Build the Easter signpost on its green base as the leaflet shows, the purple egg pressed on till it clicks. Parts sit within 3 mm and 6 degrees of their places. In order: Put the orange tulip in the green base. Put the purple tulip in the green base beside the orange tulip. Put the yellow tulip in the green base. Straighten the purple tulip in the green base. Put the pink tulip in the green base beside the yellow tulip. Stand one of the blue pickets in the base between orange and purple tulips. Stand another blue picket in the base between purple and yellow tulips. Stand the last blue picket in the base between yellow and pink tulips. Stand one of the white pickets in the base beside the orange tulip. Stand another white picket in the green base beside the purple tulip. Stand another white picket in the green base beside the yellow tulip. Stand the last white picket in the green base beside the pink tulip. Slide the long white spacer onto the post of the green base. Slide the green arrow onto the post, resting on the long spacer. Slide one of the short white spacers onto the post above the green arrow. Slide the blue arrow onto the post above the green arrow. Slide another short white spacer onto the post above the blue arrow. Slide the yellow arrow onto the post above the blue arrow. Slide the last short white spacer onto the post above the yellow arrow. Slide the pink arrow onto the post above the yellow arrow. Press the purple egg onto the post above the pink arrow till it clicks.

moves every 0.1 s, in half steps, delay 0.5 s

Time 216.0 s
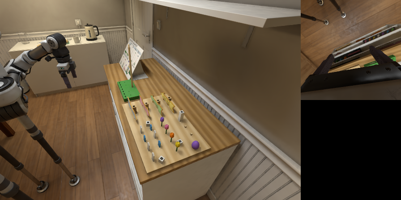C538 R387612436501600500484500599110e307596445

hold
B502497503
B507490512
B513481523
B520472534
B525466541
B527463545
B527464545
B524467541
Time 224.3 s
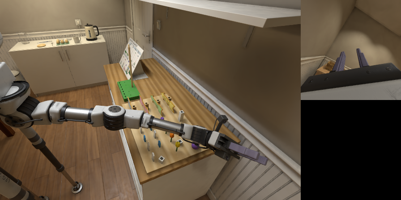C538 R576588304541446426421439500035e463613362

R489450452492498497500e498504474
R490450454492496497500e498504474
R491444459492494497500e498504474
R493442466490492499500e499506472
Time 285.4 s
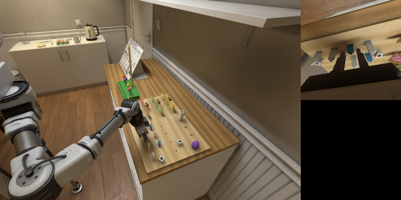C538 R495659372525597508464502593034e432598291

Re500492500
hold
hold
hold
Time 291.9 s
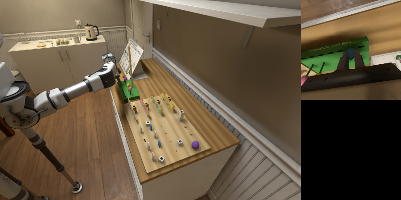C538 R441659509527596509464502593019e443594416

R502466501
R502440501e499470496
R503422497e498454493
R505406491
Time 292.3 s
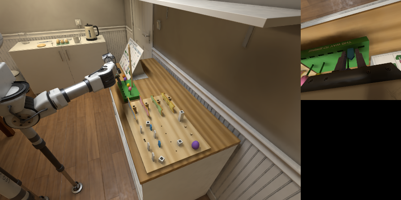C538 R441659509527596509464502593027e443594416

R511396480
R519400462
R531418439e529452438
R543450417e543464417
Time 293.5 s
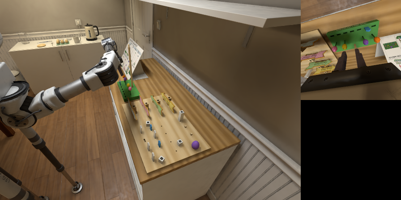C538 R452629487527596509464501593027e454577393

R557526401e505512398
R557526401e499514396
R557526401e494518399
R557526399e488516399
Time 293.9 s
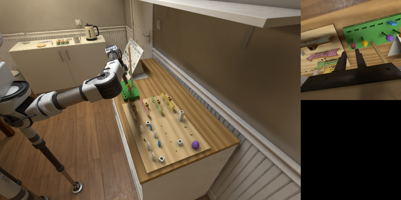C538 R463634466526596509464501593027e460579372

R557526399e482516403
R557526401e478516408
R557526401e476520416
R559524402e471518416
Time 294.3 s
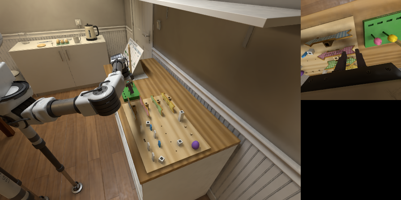C538 R474639446526596508464502593027e461581351

R559526400500500500500e469518424
R559526402e467520428
R555524405e467516436
R547522417
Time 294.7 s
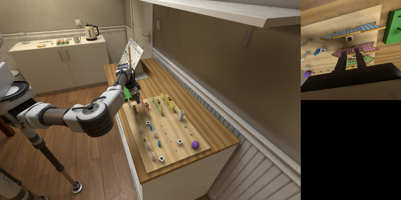C538 R485644426526596508464502593027e458585331

R536516436
R524510462
R512504483
hold
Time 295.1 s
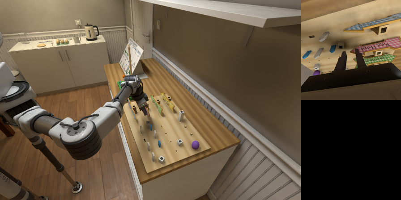C538 R496649405525596508464502593027e452589315

R500500500
hold
R500502500
R500516500
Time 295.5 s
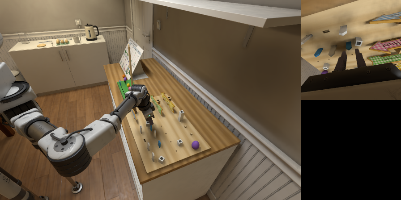C538 R504653392525597508464502593027e447592307

R500532500500502500500
R500540500
R499536502e502512501
R500520500
R498508499
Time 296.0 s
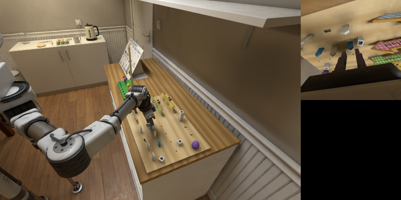C538 R504653391525596508464502593027e447592307

hold
R500504500500500500473
hold
hold
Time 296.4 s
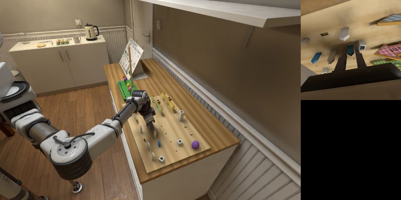C538 R504660391525596507465502594027e447595307

hold
hold
hold
hold
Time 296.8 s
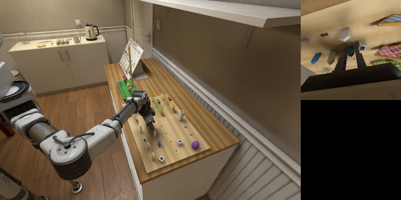C538 R504660391526596508465502594027e447595307

hold
R500480500
R500454500
R497426501
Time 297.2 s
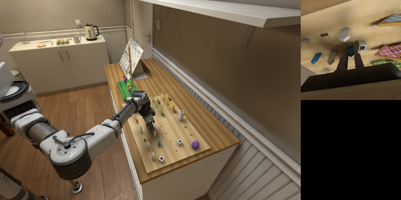C538 R504660391526596508465502594019e447595307

R494414506e496450505
R485406520
R475406536
R457430559497500501500
R442458578e523466550
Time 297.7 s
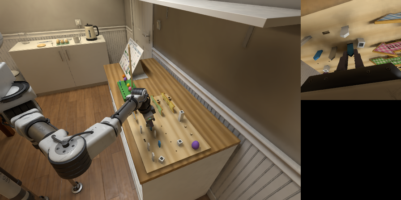C538 R504655391526596508465502594019e447594307

R434486590498498499500e526470560
R431500591
R431508593500500500500
R431508593e530492580
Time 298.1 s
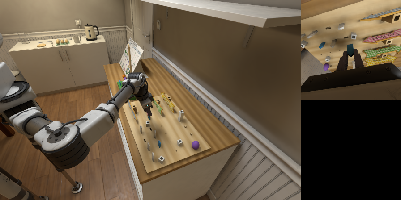C538 R500636396526596508465502594019e447584309

R431508593498500499500e527488587
R431506593e522484590
R431506593
R433506593500500500500
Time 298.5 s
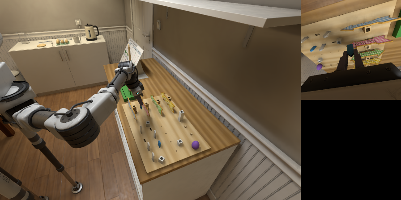C538 R487634414526596507465503593019e452578320

R434508594e512498603
R436508596498500499500e506496608
R441506598e498498611
R446506602e493506614
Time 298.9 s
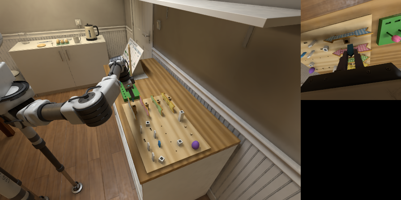C538 R474635433527596506465504594019e457576337

R456508605e486506611
R461508609500498500500e479508613
R465510609e472512613
R466516607e467518609
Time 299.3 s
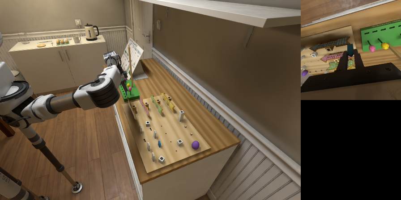C538 R461636452527596505465505594019e460575357

R472538594501500498500
R478556577
R488562547
R495552521500500500500
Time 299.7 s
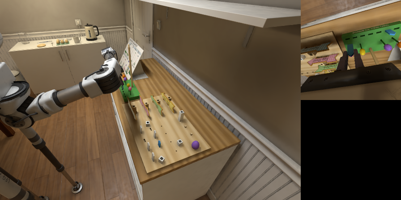C538 R453638474527596504465506593019e458576380

R498532506
hold
hold
hold
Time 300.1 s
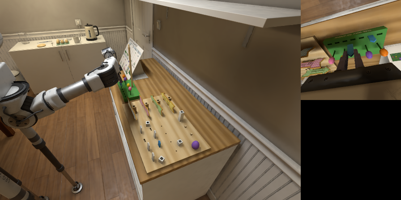C538 R447645492528596504465506593019e452582400

hold
hold
R503504499
R504510499
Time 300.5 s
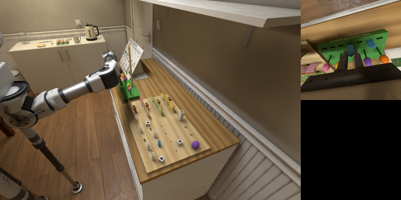C538 R447651493528596504465506593019e451586403

R503514499
R501514498e501498498
R501514498503500503500
R501512498505500504500
R503516499505500504500
R501512498506500502500
R500508500
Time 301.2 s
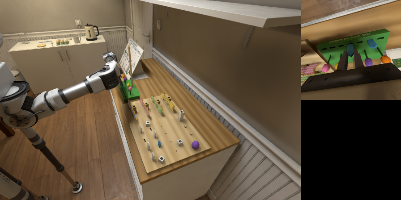C538 R448653493528596504465506593019e451587403

hold
hold
hold
hold
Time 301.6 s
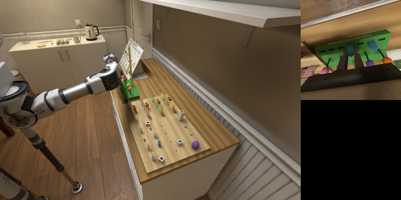C538 R448655493526596507464503593019e452588401

hold
hold
R500500500500500500510
R500500500500500500508
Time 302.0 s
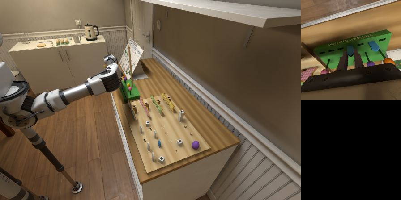C538 R448656493526596508465501593019e453589400

hold
hold
hold
R500486500
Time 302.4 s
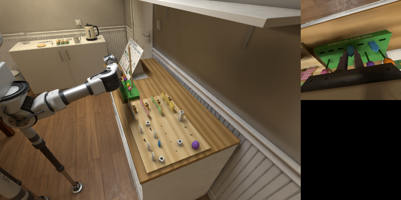C538 R448656493526596508464501593019e453588400

R500464500
R504440493
R510428482e503460478
R525436458e513460454
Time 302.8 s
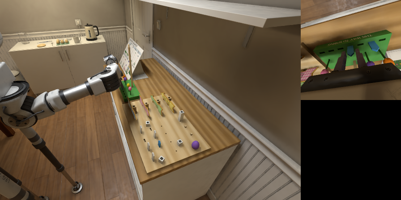C538 R448656493526596508464502593027e453588400

R541460429e525470426
R555484407e533484401
R557498399e531492395
R555502398e526496393
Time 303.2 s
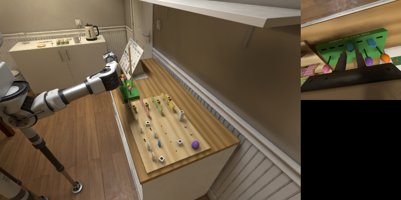C538 R448650492526596508464501593027e453586399

R555504398500500500500e519498393
R556504397e512496390
R556504397500500500503e506502394
R554504396e500502394
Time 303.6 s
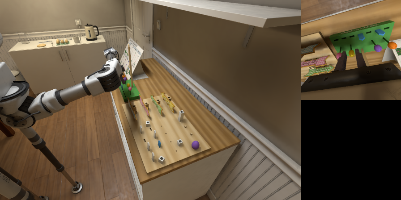C538 R455641480526596508465501594027e457580386

R555504398e493502394
R555506398e488502399
R555506398e483506401
R556504397e478508404
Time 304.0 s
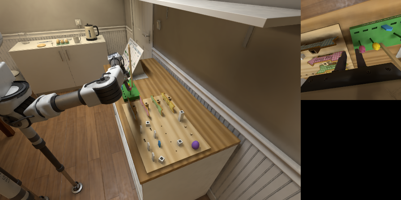C538 R466642459526596509464501593027e461579364

R556504397e473508406
R554504398e469508411
R554504398e465506416
R555504398e464512420
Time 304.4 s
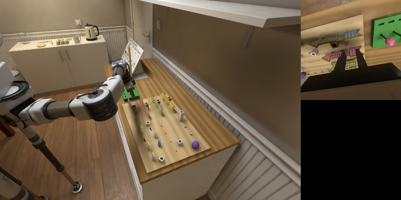C538 R477643438526596509464501593030e460580343

R556504397e462512426
R556506397e462514432
R556506397e460510438
R555508398e462512445
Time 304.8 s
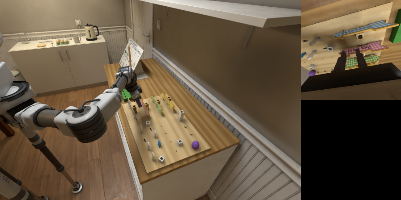C538 R487644417525596508464501593030e454581324

R555510398e464518450
R555514400e467520455
R552520403501500498500e470520463
R541526423e479520474
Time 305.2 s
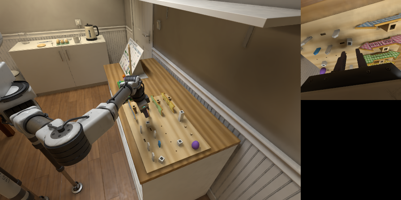C538 R498644396525596508464501593030e447584309

R529530446e487520483
R516524472
hold
R501502498
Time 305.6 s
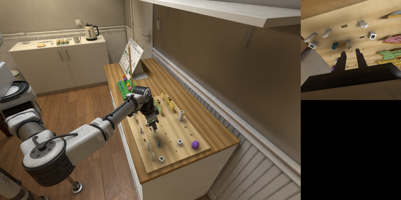C538 R509646376525597508464501593030e439587299

R500500500
hold
R500504500
R500516500
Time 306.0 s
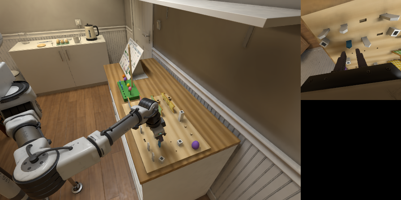C538 R515652363525596508464501593030e436591295

R500530500
R498540499497500501500
R500542500
R500536500
R500530500e502512501
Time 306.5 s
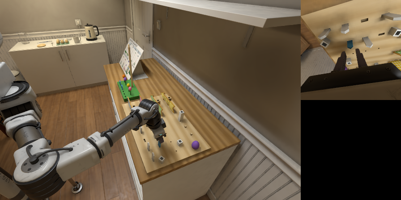C538 R515652363525596508464501593030e436591294

Re500500500
hold
R500500500
R500500500500502500470
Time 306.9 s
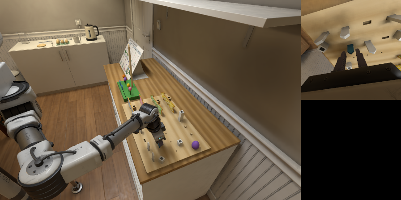C538 R515659363525597507464502593030e437595295

hold
hold
hold
hold
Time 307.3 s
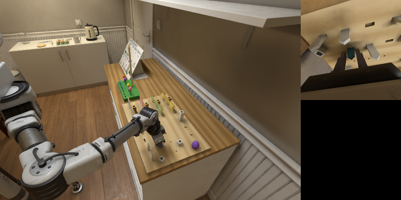C538 R515663363525597507464502593030e437596295

hold
hold
hold
R500476500
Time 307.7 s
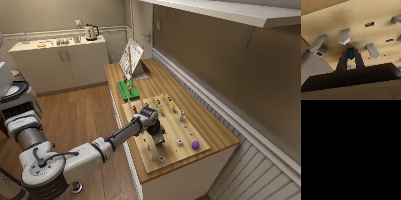C538 R515663363525597507465502594020e437596295

R500450500
R497426503
R494418513e497456503
R483414530e502450511
R473412548e505448516
R461424565e513454525
R455438578e517458531
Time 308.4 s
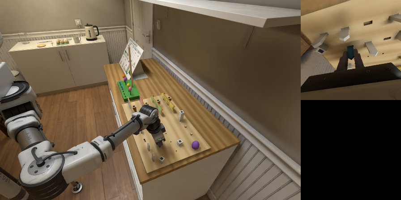C538 R515659363525597507465502594019e437594295

R451454589500498500500e523464539
R447466594498498499500e527468545
R446478598e531476551
R444486597e532476555
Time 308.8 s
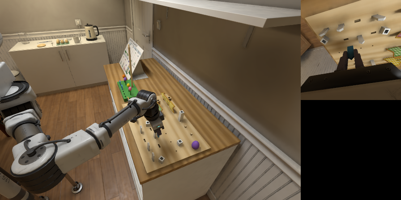C538 R512642368525597507465502594019e437585297

R444492597e532478561
R446494598500500500500e533480566
R445500600e534486573
R444504597e534488581
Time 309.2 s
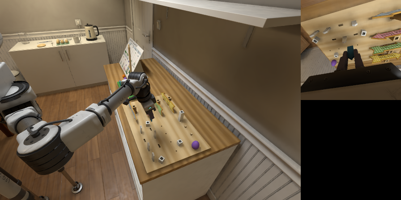C538 R502631385526596507464503593019e441577304

R444510597498500499500e531490582
R446514598e529492588
R446518598e527498594
R446522596e523502594
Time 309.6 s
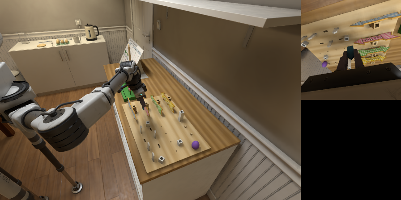C538 R492629405526596506465504593019e448573316

R446526596500500500500e520506597
R446530596e515508600
R447534594
R448538592500500500500
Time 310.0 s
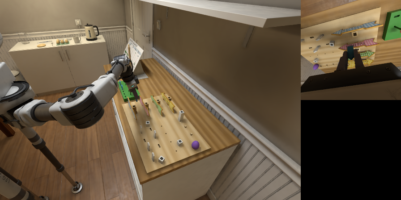C538 R481631425527596505465505593019e454570332

R450538593
R450542591498500499500e494522604
R452546587e489524602
R457550578e487526588
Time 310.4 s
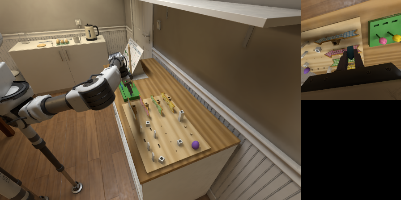C538 R471636445527596505465505593019e458571352

R468548557
R482540534
R491524514
hold
